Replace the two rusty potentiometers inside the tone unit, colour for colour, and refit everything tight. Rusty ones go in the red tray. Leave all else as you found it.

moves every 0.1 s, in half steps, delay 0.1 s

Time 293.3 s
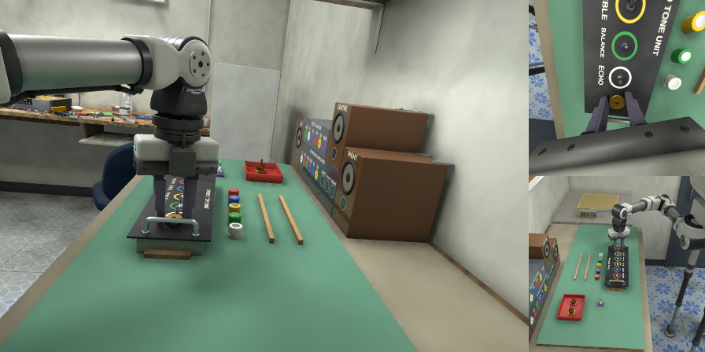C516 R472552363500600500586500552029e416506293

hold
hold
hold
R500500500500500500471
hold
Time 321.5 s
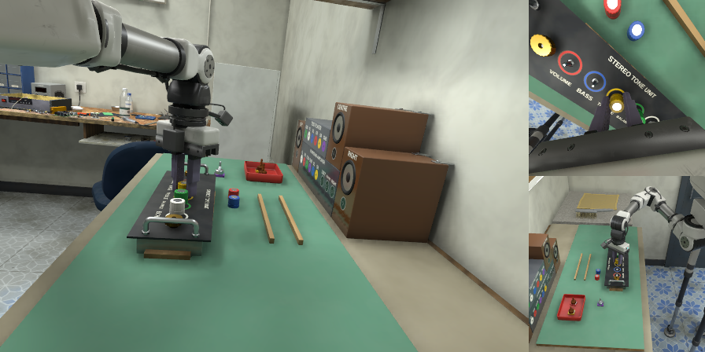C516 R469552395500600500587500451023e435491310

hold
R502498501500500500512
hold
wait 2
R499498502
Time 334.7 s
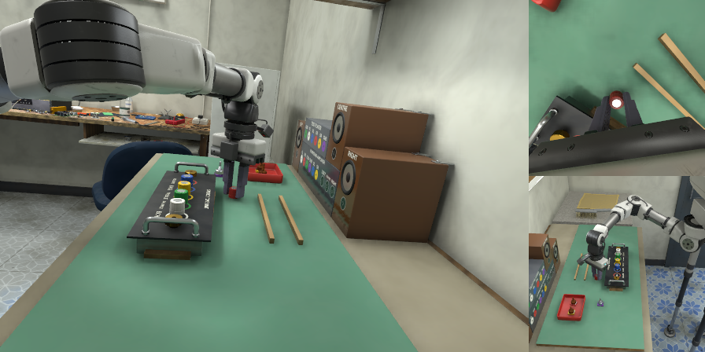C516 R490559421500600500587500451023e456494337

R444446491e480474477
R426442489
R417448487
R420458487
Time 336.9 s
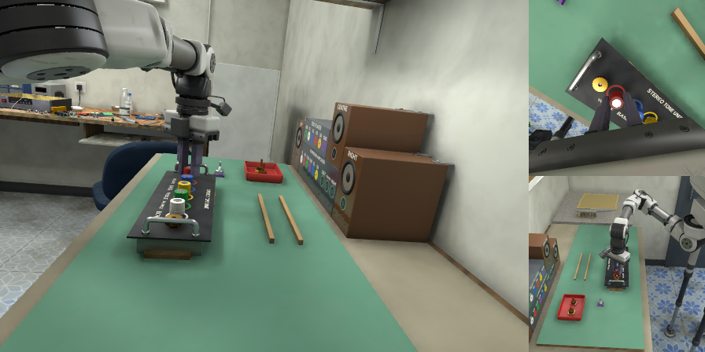C516 R465550418500600500587500451023e449490328

R500516500
R500524500
R500530500
R500532500
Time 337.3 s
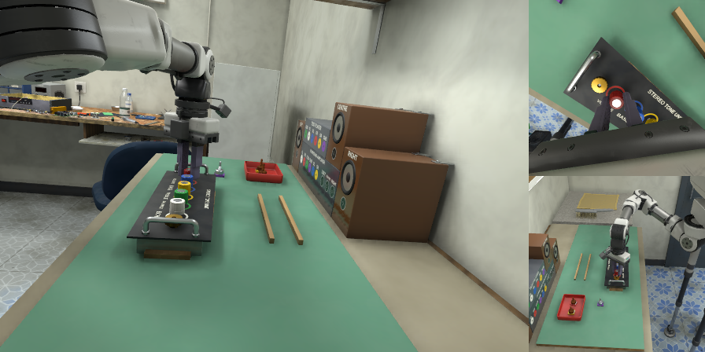C516 R465550418500600500587500451023e450490328

R500534500
hold
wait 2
R500522500
R500512500
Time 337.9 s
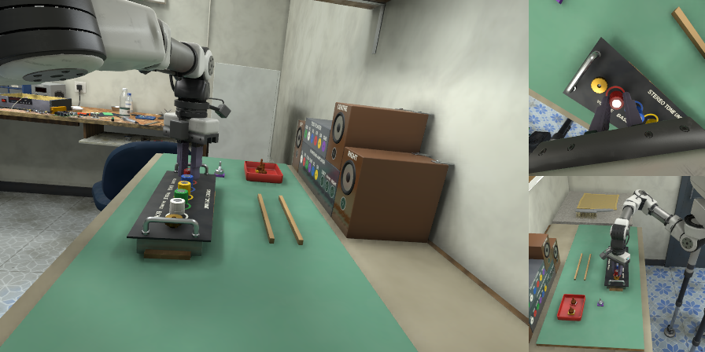C516 R465551418501600500587499451023e450490328

R499504502
R499498502
R499496502
hold
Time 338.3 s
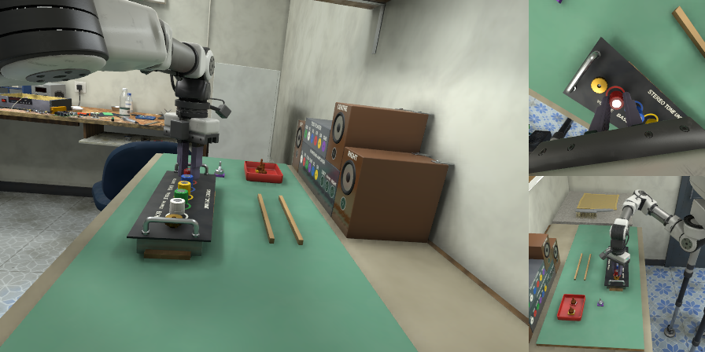C516 R465551418500600500587500451023e449490328

hold
R500496500500500500518
hold
hold
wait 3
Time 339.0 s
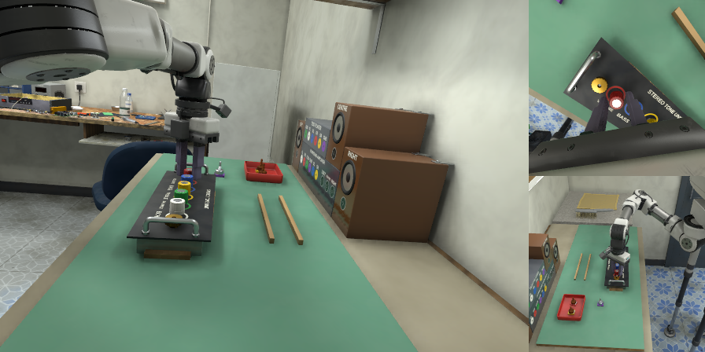C516 R465550418500600500587500451038e449490328

R500498500
R500488500
R500474500
R500460500
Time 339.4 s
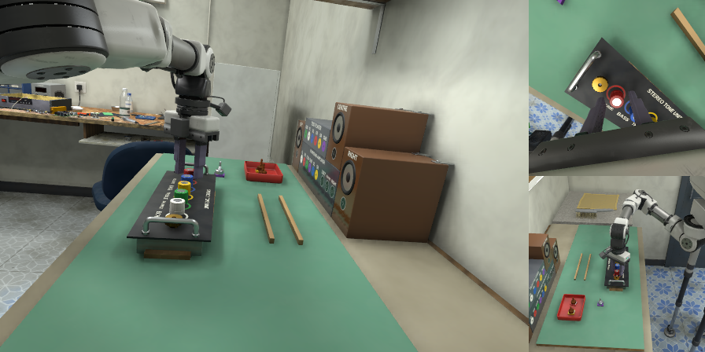C516 R465549418500600500587500451041e449489328

R500444500
R500432500
R499428502
R500428500
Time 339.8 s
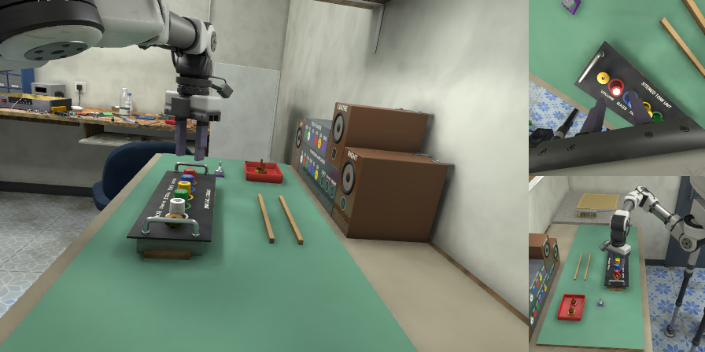C516 R465538418500600500587500451041e447484328

R500438500
R500452500
R500470500
hold
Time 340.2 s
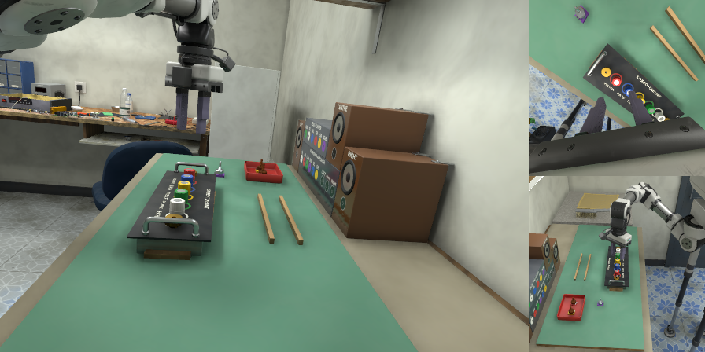C516 R465524418500600500587500451041e445479330

hold
hold
R500500500
hold
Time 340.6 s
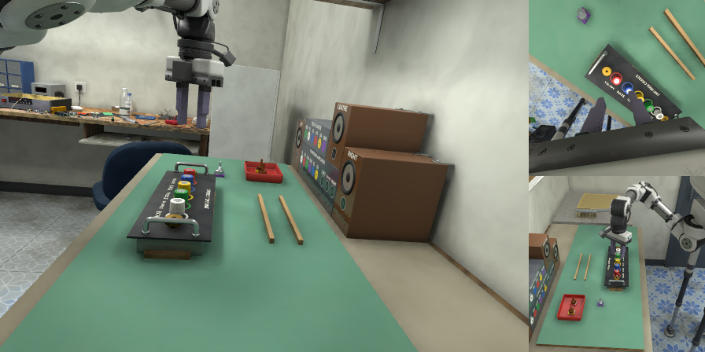C516 R465523418500600500587500451041e445478330

hold
hold
hold
hold
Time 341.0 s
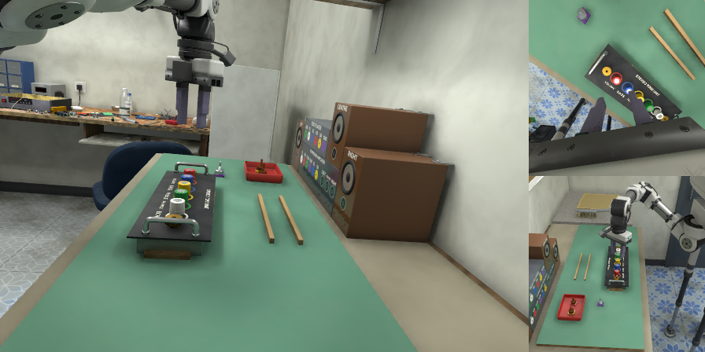C516 R465523418500600500587500451041e445478330

hold
hold
hold
hold
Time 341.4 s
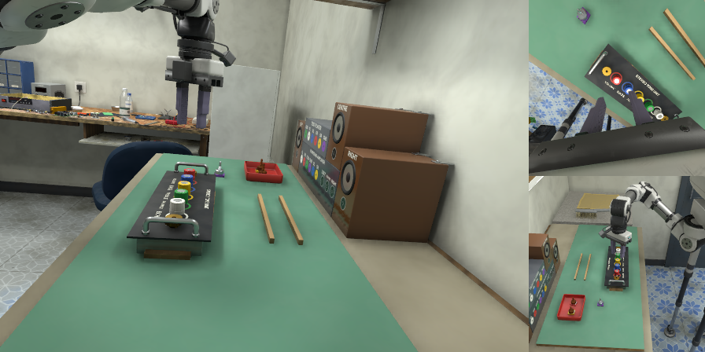C516 R465523418500600500587500451041e445478330

done
